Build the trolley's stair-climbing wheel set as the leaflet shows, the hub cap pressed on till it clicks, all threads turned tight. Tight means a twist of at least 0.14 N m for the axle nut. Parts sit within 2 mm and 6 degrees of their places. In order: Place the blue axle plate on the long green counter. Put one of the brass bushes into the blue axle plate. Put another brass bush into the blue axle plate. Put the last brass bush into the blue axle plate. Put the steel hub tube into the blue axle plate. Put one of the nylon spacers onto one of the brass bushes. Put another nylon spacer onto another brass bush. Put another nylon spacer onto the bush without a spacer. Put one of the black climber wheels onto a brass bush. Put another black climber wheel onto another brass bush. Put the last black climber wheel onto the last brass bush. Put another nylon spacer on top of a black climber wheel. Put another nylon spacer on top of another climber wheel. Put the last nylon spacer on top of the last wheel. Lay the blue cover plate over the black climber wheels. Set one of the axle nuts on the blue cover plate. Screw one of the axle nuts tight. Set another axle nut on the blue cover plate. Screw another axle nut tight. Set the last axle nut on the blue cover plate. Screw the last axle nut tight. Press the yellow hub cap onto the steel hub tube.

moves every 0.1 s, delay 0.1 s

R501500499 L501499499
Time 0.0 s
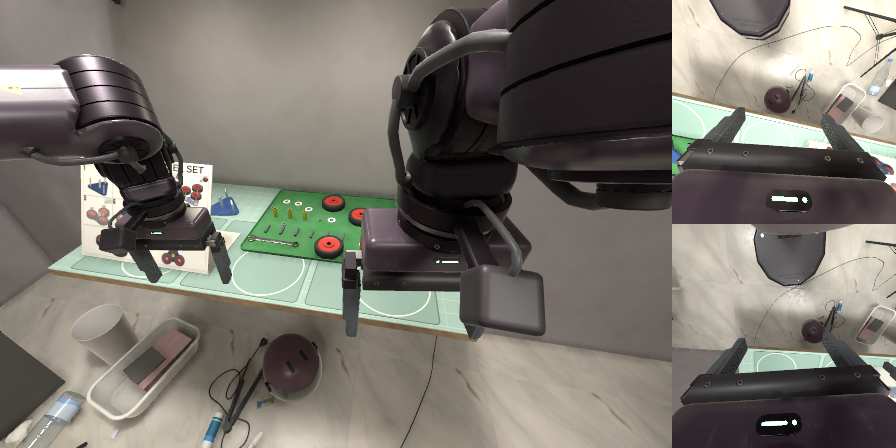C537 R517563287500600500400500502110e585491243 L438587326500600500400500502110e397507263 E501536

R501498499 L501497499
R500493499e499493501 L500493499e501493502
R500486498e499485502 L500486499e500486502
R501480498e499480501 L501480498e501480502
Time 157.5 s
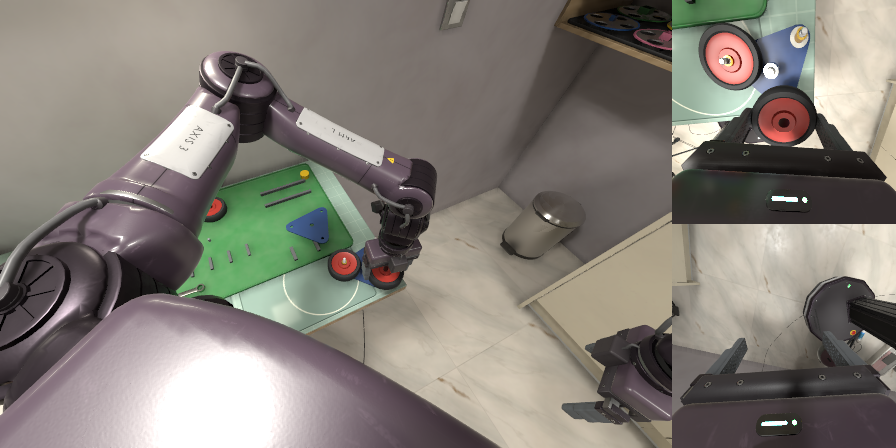C555 R600629260499600500430500429110e621535194 L528653320500600500597500524089e464550335 E530554

L498508502493499498500
L499505501494500498500
L499504500496500498500
L498503499
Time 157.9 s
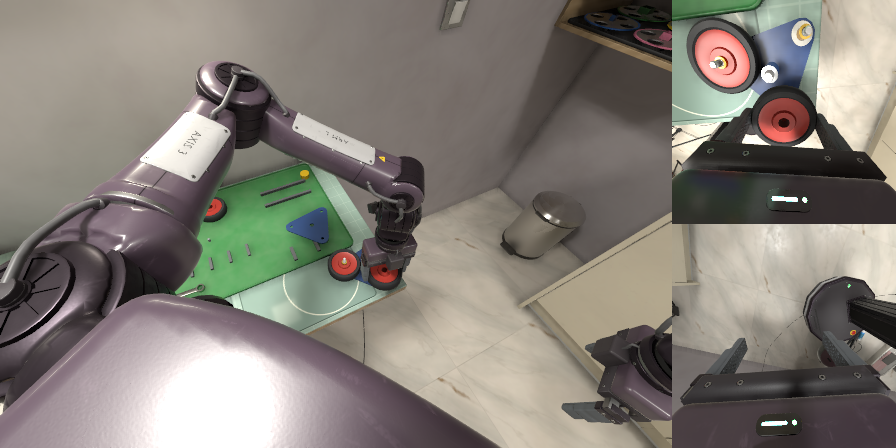C555 R600629260499600500430500429110e621535194 L528656321502599490597500524089e461553336 E530554

L499501499500500500500
L500500498
hold
L499500498
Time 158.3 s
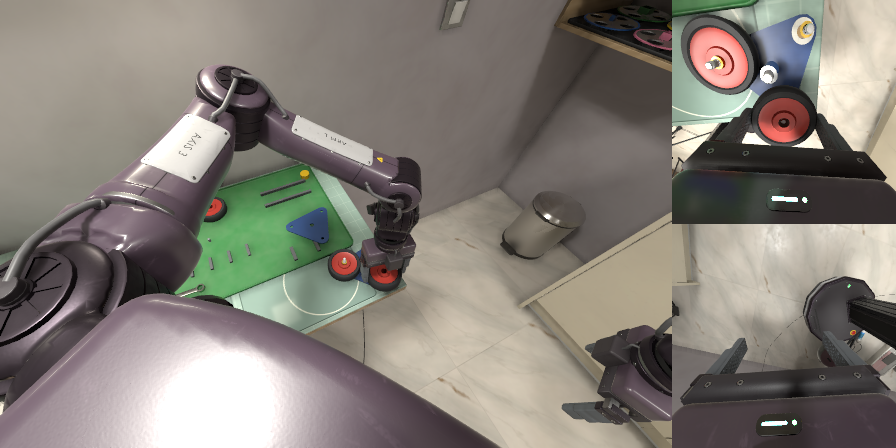C555 R600629260499600500430500429110e621535194 L528658321503599488597500524089e461554336 E530554

L499500497501500500500
L499500497502500500500
L499500498504500501500
L499501499505500501500
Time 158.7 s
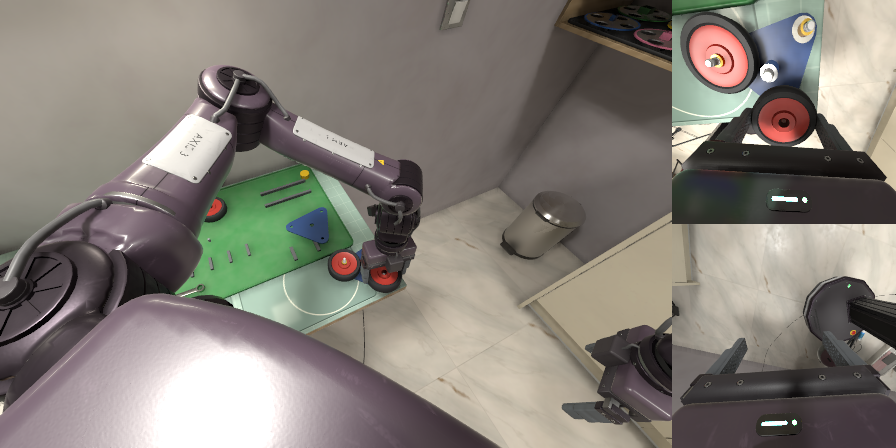C555 R600629260499600500430500429110e621535194 L528658320503599490597500524089e461554336 E530554

L499501500506500501500
L499501500506500501500
L499500500504500501500
hold
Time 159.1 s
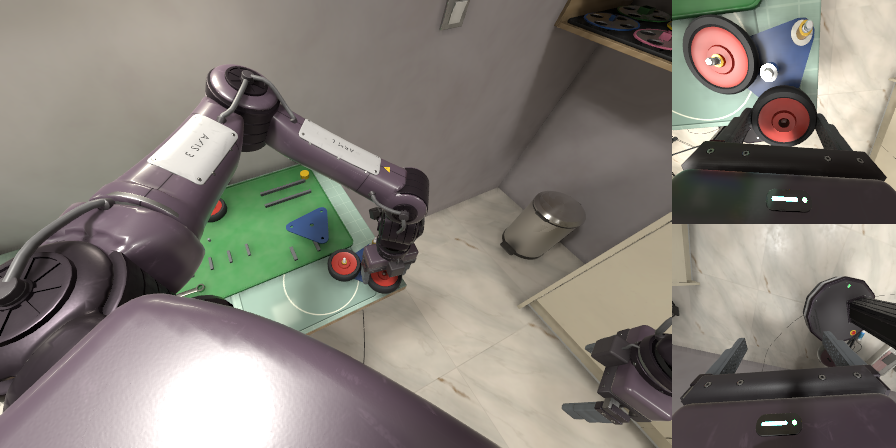C555 R600629260499600500430500429110e621535194 L528659320501600499597499524089e464554335 E530554

L498499500
hold
hold
hold
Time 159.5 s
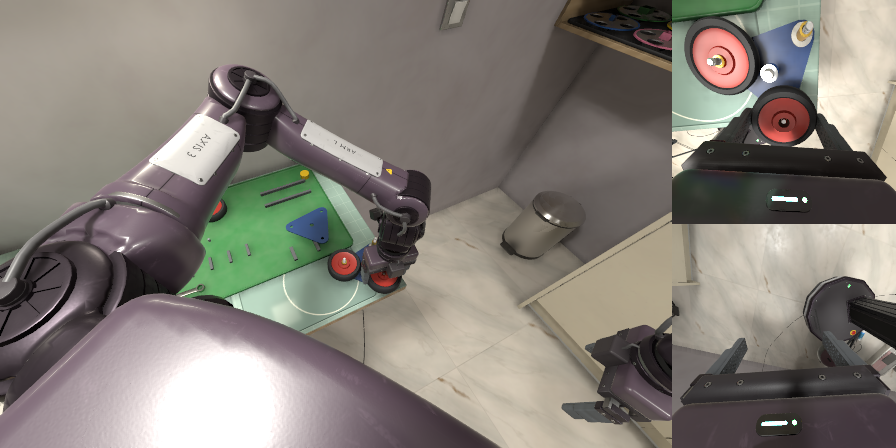C555 R600629260499600500430500429110e621535194 L528659320500600500597500524089e465554335 E530554

L499504500
L499509500
L499511499
L499511500
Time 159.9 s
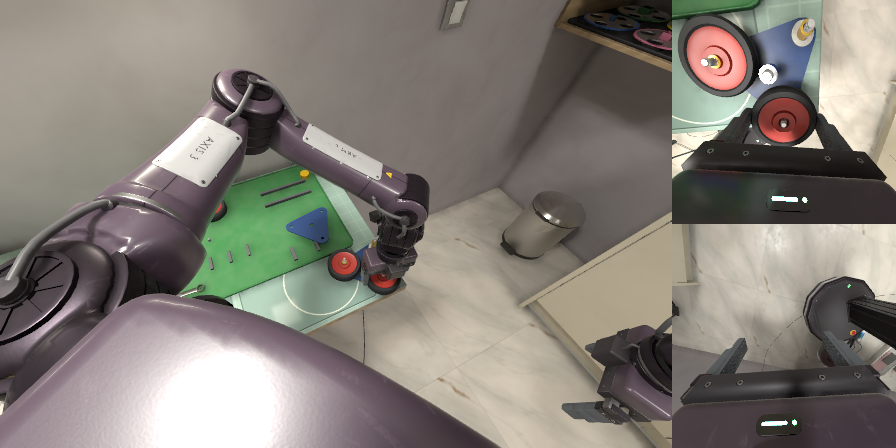C555 R600629260499600500430500429110e621535194 L528662320500600500597500524089e465555335 E530554

L498509499
L499505499
L499502500500500500500
hold
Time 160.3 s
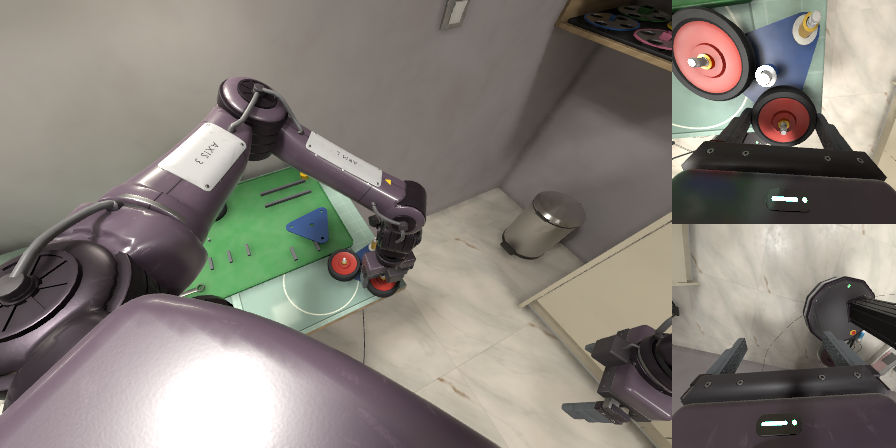C555 R600629260499600500430500429110e621535194 L528665320500600500597500524089e466558335 E530554

hold
L498500499500500500515
hold
hold
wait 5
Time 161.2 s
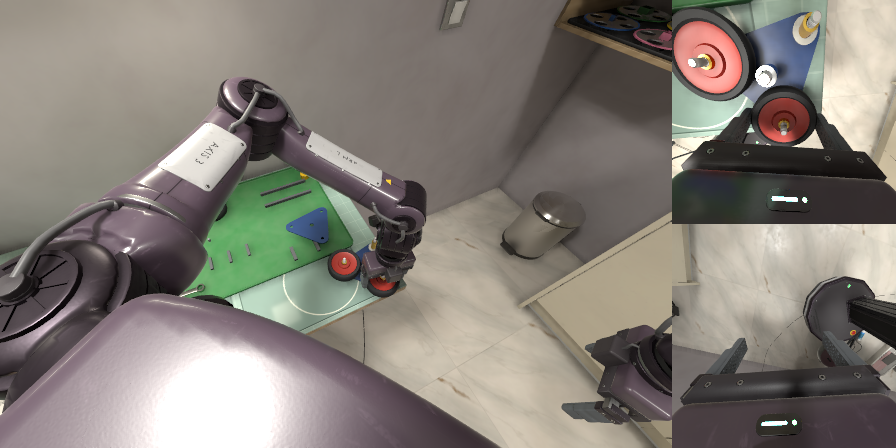C555 R600629260499600500430500429110e621535194 L528665320500600500597500524089e466558335 E530554

L499500500
hold
hold
hold
L499486500
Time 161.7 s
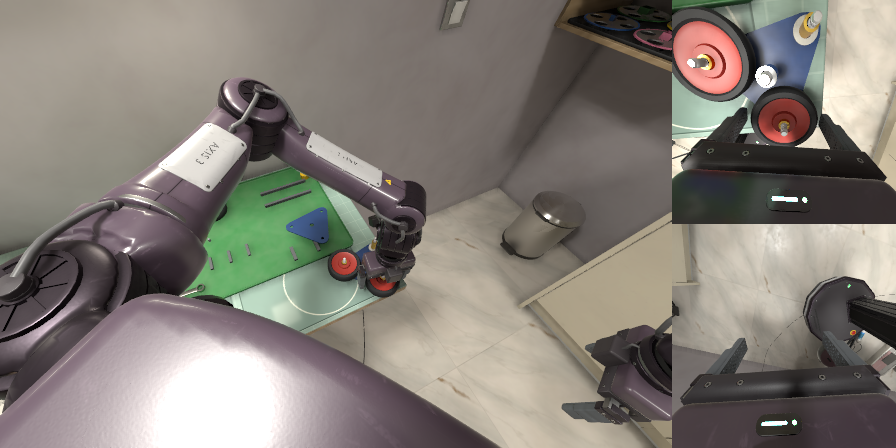C555 R600629260499600500430500429110e621535194 L528665320500600500597500524104e466558335 E530554

L498471500
L492460503500498500500e487475503
Re501501501 L483459506500496500506
L470470513500492500500
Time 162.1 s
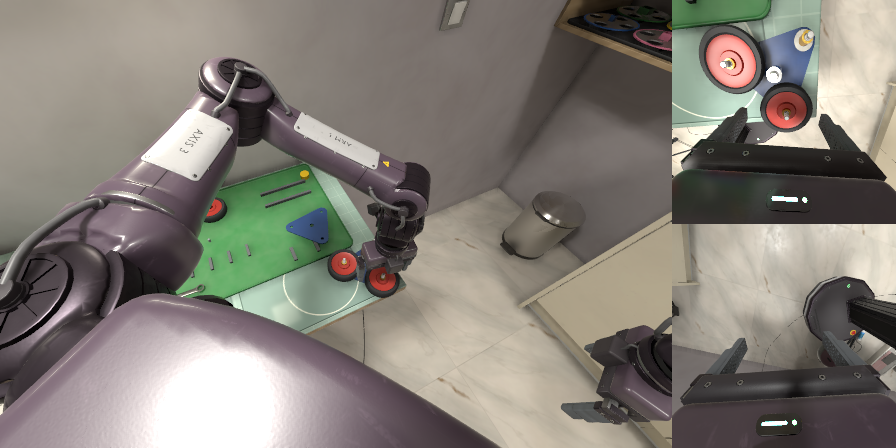C555 R600630260499600500430500429110e620535194 L526653321500600500597500526104e462552336 E530554

L457485519500489500500
L452494522499487500500
L450500522499485500500e454498494
L451501522500484500500
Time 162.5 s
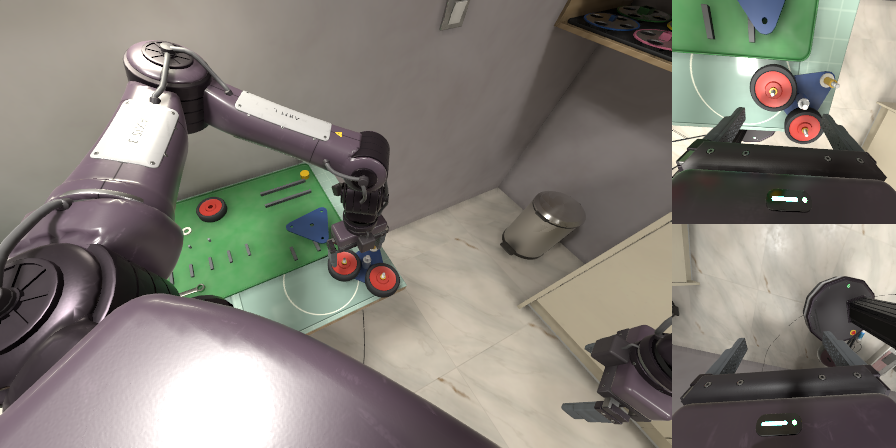C555 R600629260499600500430500429110e621535194 L508646330500600500590500543110e443547336 E530554

L452500522500483500500
L452500522500483501500
L452501521500483501500
L453501521500482500500e464502482
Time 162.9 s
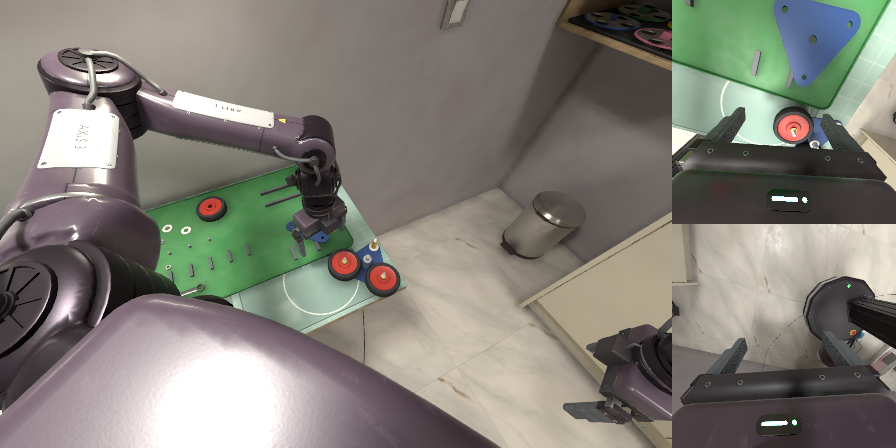C555 R600628260499600500430500429110e621535193 L487646340500600500576500565110e422547330 E530554

L454501520500482500500e467501481
L455501520501482500500e472503481
L455501520501482501500e476504482
L456500520500482501500
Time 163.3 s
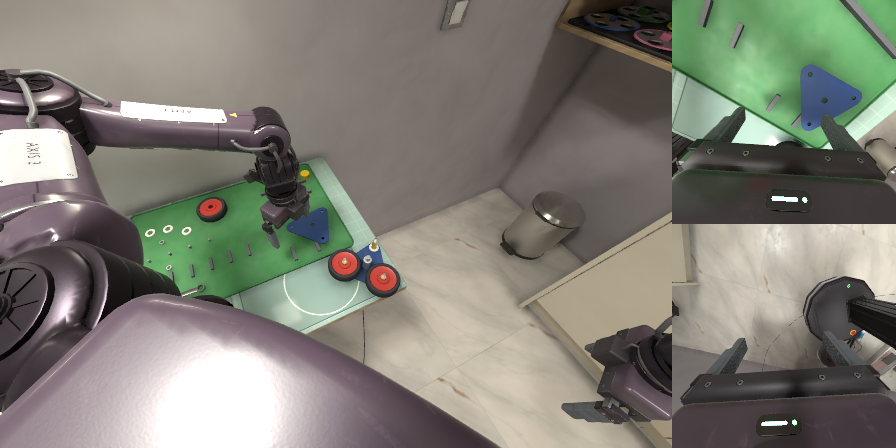C555 R600629260499600500430500429110e621535194 L466647350500600500555500584110e406549321 E530554

L456501519500482500500
L455501520500482500500
L454500520500482500500
L454500521500482500500
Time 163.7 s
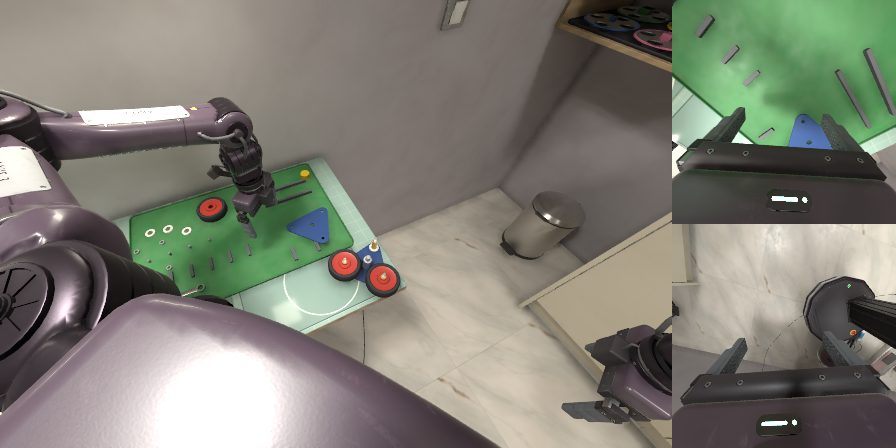C555 R600629260499600500430500429110e621535194 L447648359501600500529500596110e397551313 E530554

L453501521500482501500
L453500521501483501500
L453500521501484500500
L453501521500485500500
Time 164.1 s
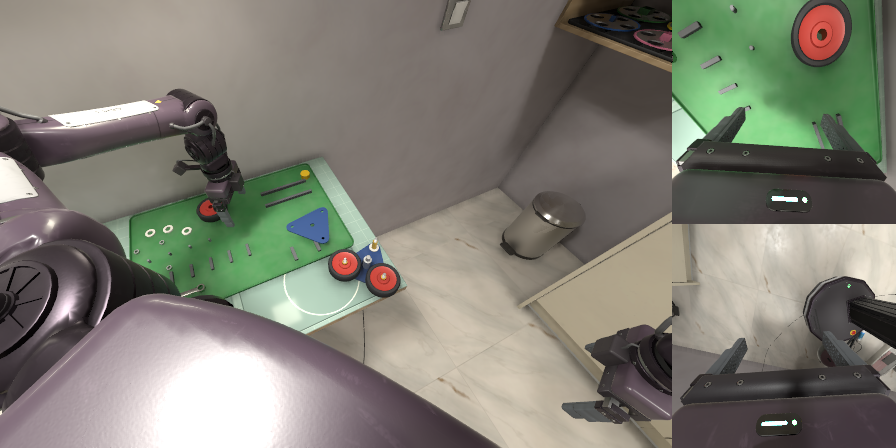C555 R600629260500600500430500429110e621535194 L425648369500600500503500600110e393552308 E530554

L454502521500486501500
L458506519501487501500
L464510516501489500500e510498512
L476514510500493500500
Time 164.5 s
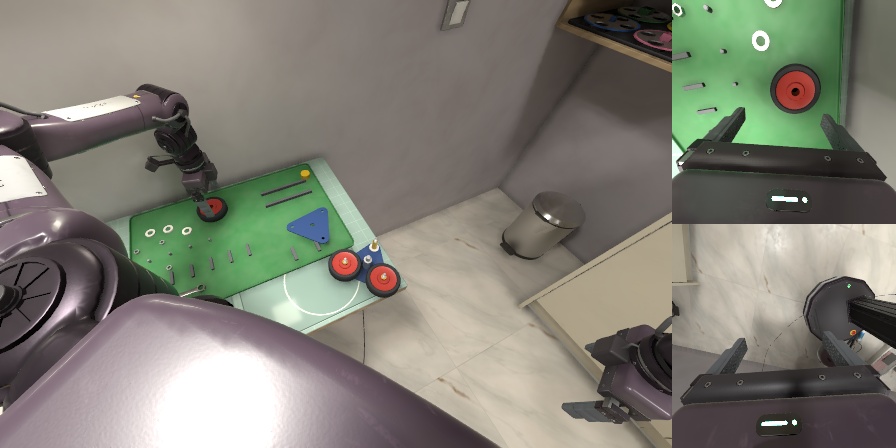C555 R600629260500600500430500429110e622535194 L406651378500600500481500598110e395553310 E530554

L488516505501496501500
L495511501501498501500
L499502499
hold
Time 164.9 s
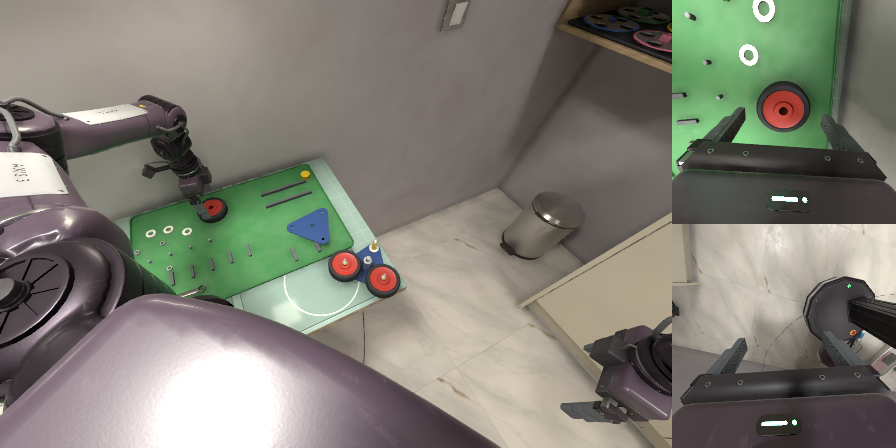C555 R600630260500600500430500429110e622536194 L400657381500600500476500597110e398554314 E530554

hold
hold
hold
L502499499
L502498498
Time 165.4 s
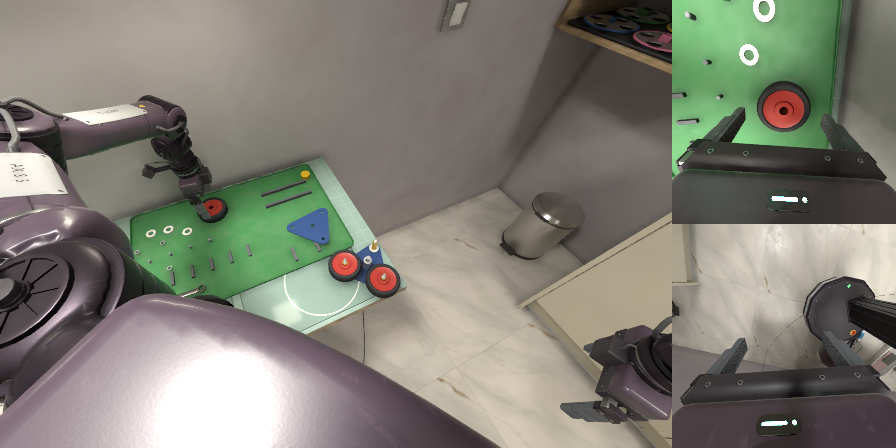C555 R600630260500600500430500429110e622536194 L401657381500600500476500597110e398554314 E530554

hold
hold
hold
L501499499
hold
